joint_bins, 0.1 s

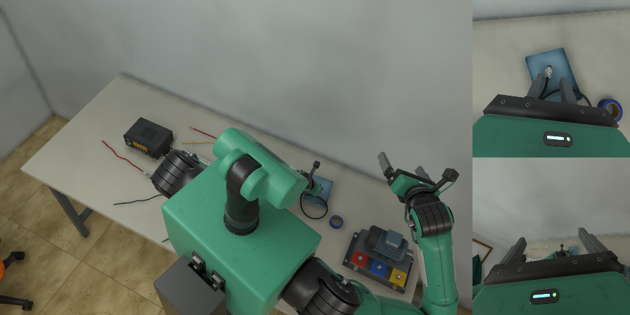R joints 44 38 -4 140 -113 85 41, 495 -183 1518, 71 64 -31, 54 -77 -34, 110. L joints 30 12 -52 60 5 -42 -134, 702 103 856, 62 -7 -78, -10 -99 1, 36. Torso joints 915. Base. Camera -272 -268 2388, 44 39 -81, 68 -73 2

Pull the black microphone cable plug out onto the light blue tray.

128 128 128 128 128 128 128 255 125 134 128 146 129 117 129 97 128 128 128 128
